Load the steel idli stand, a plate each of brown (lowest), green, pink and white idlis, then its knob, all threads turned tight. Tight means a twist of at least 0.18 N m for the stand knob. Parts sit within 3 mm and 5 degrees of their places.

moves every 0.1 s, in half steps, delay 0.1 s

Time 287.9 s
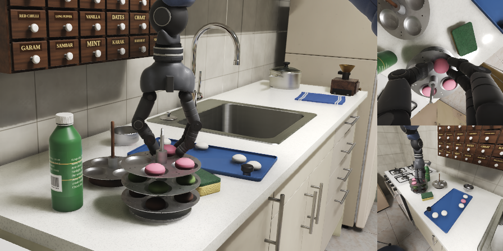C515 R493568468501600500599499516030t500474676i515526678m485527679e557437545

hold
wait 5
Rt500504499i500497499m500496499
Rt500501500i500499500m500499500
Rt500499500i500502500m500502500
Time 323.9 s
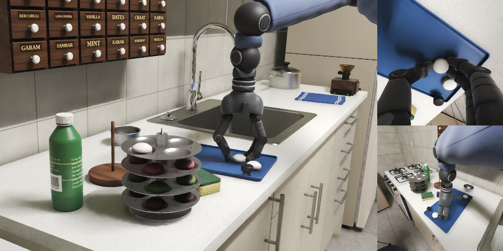C515 R538591531500600500600500508031t500473678i515525679m485526679e625475587

Rt500508496i500496497m500495497
R500486497m500495498e503482494
R500466494t500508498i500494499m500493498e508444483
R492444479e499422475
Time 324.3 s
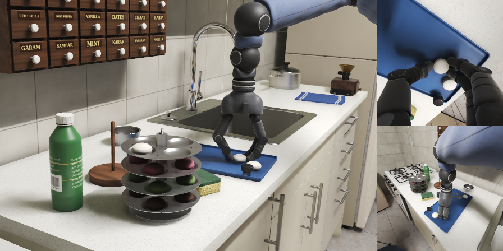C515 R538591531500600500600500508030t500474676i515526677m485526678e625473586

R479432457e476426470
R467430438500502500500e454428467
R460434428e447428463
R457436426499504501500e447428457
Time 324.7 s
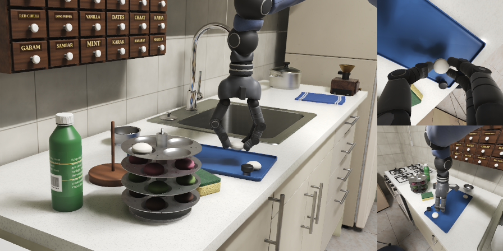C515 R534579523500600501600500508030t500474676i515526678m485526678e619455579

R458438424e448434456
R458440421497504500500e447438454
R458444419e444458460
R455450416497504500500e441466460
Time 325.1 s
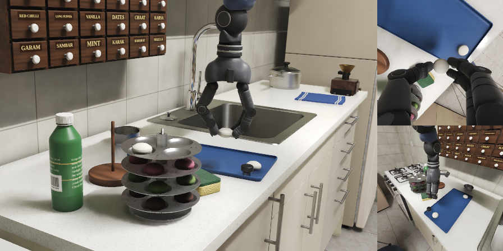C515 R525567508500600501600500506030t500474676i515526678m485526678e606438568

R452454416e438464455
R452458413499504501500e437458448
R452466410
R450472409499504501500e431474448
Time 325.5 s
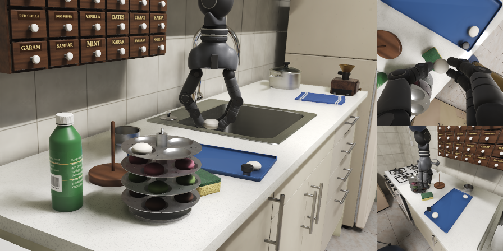C515 R515558491500600501600500504030t500474676i515526678m485526678e591428556

R450478409e424496458
R452486413e418524477
R457494423497502500500e418544493
R467506444e432546501
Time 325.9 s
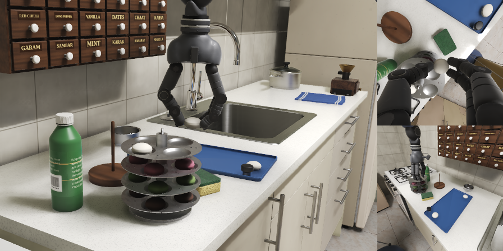C515 R504553472500600501600500502030t500474676i515526678m485526678e575424545

R484518467e456534501
R495524485
R501520493
R503512497
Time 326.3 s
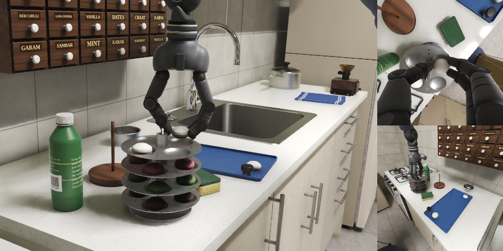C515 R500557465501600500600499501030t500474676i515526678m485526678e564430544

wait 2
Rt500507498m500494498
Rt500503499i500497499m500497499
Rt500499500i500501500m500501500
Rt500498500i500502500m500502500
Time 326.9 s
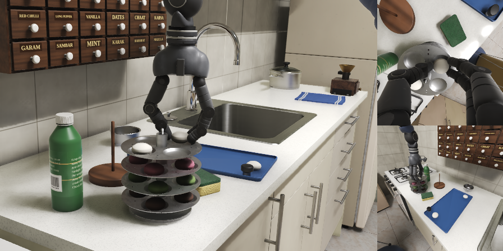C515 R500559465500600500600500501032t500472676i515526678m485527678e563431544

Rt500497500i500503500m500503500
Rt500497500i500504500m500504500
Rt500496500i500504500
hold
hold
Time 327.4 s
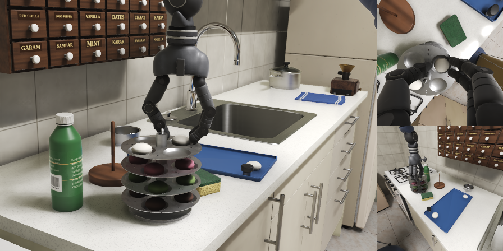C515 R500559465500600500600500501039t500469677i515530678m485531678e563431544

R501486499
R501466499
R497458521500496500500
R493468558500488500500e541508535
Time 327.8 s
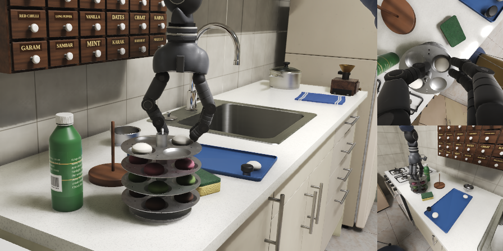C515 R499556465500600500600500501042t500467677i515531678m485531678e565430544

R489486587500478500500e546524550
R488500594500470500500e542528549
R485504594501466501500e537526542
R488506591501464501500e535526539
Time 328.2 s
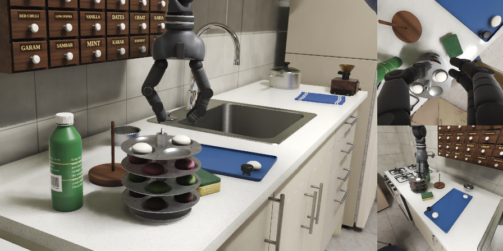C515 R497552480500600499599500515042t500467677i515532678m485532678e574433552

R488510591501464501500e532528537
R488514591503464500500e529528534
R488516591504464501500
R488520591501464501500
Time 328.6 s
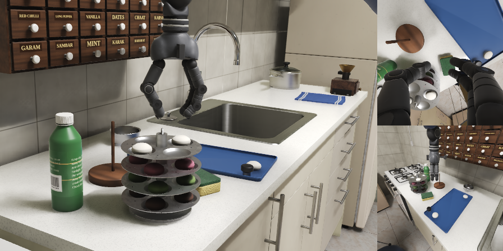C515 R494555500500600498592500540042t500467677i515532678m485532678e581438560

R489524590501464501500
R489528590501464501500
R487530588504464501500e511530524
R487534586504464501500
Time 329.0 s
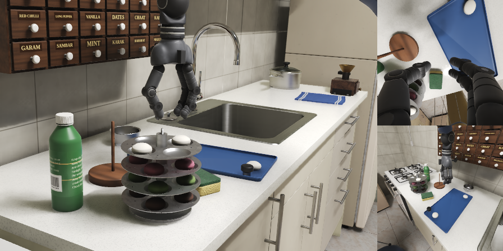C515 R491560519500600498578501562042t500467677i515532678m485532678e587443565

R489538584501464501500
R489538584501464501500
R490540583501464501500
R490542583501464501500e498528514
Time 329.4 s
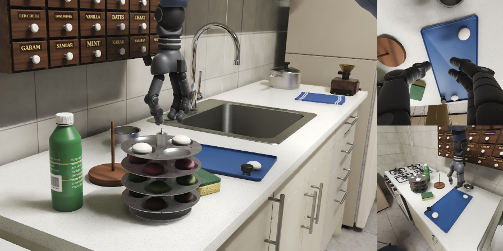C515 R489568538500600498560501580042t500467677i515532678m485532678e589448569

R491544581501466501500e495530514
R490546580501470501500e494528513
R492544566503478503500e491526510
R495538544e488524508
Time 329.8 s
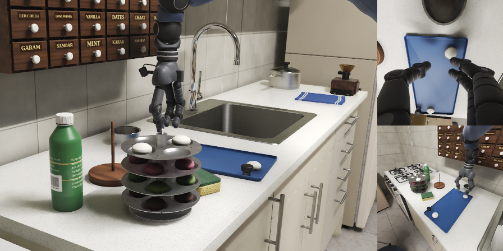C515 R486578555500600498538502592042t500467677i515532678m485532678e588453572

R498524523503496500500e489520506
R502510507e490512502
R501498499501500501500
hold
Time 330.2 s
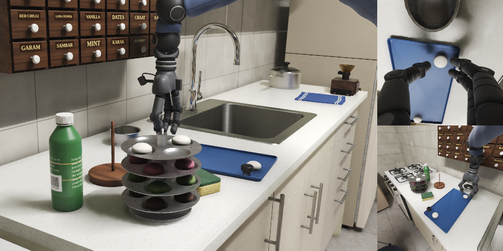C515 R485585562500600499533501594042t500467677i515532678m485532678e587456573

hold
hold
R501510499
R501522499
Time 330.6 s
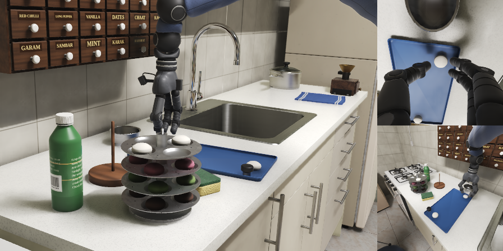C515 R485584562500600500533501594042t500467677i515532678m485532678e587456573

R501528499
R501524499
R501518499
R501510499
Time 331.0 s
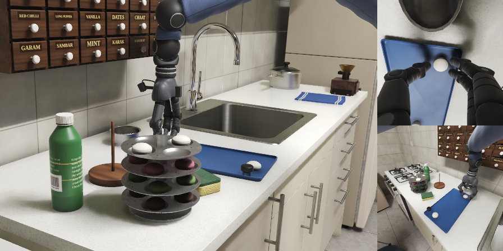C515 R485590562500600500533500594042t500467677i515532678m485532678e586458573

R503504497
hold
hold
hold
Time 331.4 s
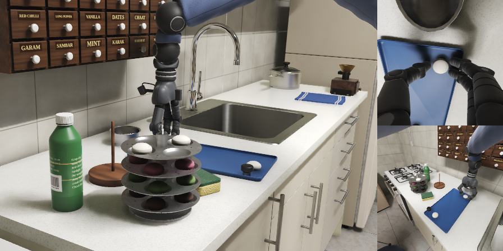C515 R485592562500600500533500594042t500467677i515532678m485532678e585459573

Rt500508500i500492500m500492500
Rt500512500i500488500m500488500
Rt500504500i500497500m500497500
Rt500502499i500499499m500499499
Rt500505497i500497498m500497498
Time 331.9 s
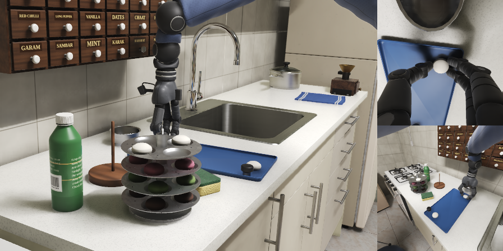C515 R485592562500600500533500594031t500472677i515526679m485526679e585459573

Rt500507497i500495498m500495498
R503486497
R503466494t500507498i500495499m500494499
R502446474
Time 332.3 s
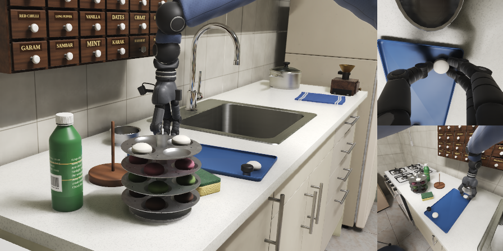C515 R485591562500600500533501594031t500473676i515526677m485526677e585459573

R500434443
R500434416e489470482
R500436405500502500500e485474481
R499442402
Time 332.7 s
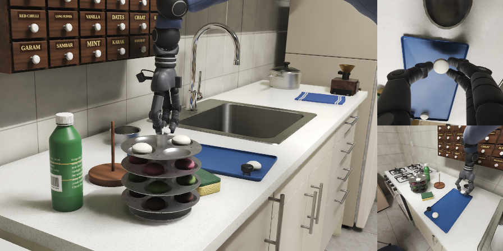C515 R485579552499600500533500594031t500473676i515526678m485526678e586452571

R499444402499502499500
R501446401
R501448398499502499500
R500452395e472472469
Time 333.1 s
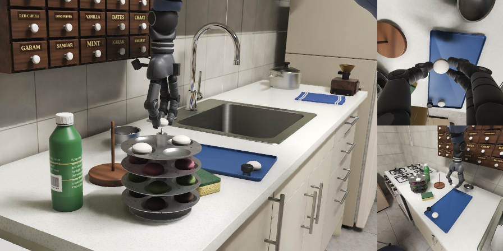C515 R484568532499600500535500594031t500473676i515526678m485526678e583444565

R499456394e469476469
R499460394e467474465
R500464392499502499500e464472462
R502470391e463476461
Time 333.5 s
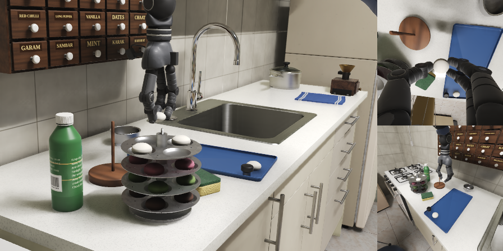C515 R484560511500600500535500594030t500473676i515526678m485526678e577437557

R500476390e460478458
R499480388e457480455
R497482387499502501500e449498467
R499486391e444516476
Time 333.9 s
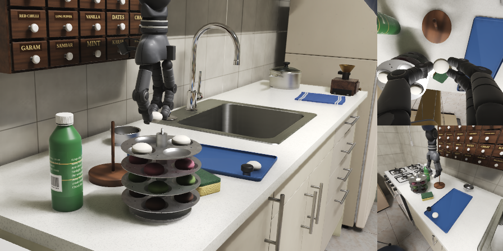C515 R483555488500600500536500593030t500473676i515526678m485526678e568430547

R501494401e448512471
R500504419e454514477
R502516448e459534498
R502524474e468546514
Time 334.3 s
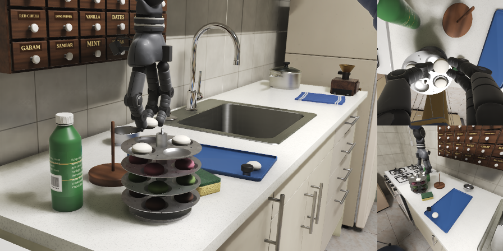C515 R483554468500600501537499593030t500473676i515526678m485526678e557431540

R501524493
R503516497
hold
hold
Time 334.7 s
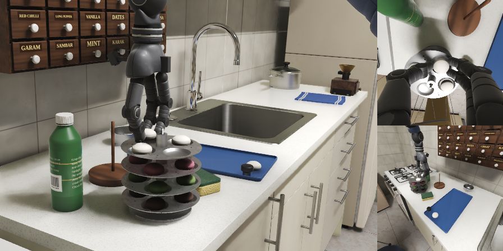C515 R483559465500600500537500593030t500473676i515526678m485526678e553437541

hold
hold
hold
R501498499
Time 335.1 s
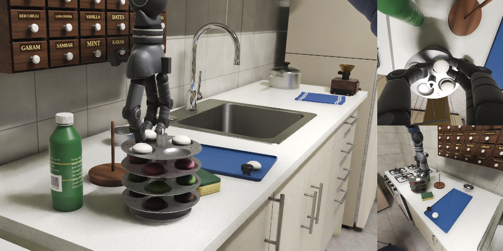C515 R483559465500600500537500593030t500473676i515526678m485526678e553437541

R501498501
hold
hold
hold
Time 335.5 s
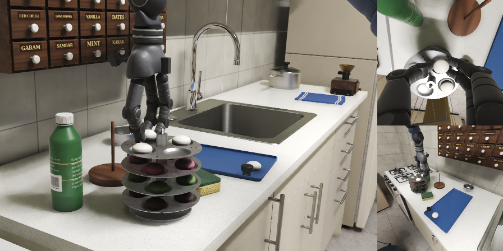C515 R483559465500600500537500593030t500473676i515526678m485526678e553437542

R500498494
R497498494
hold
hold
hold
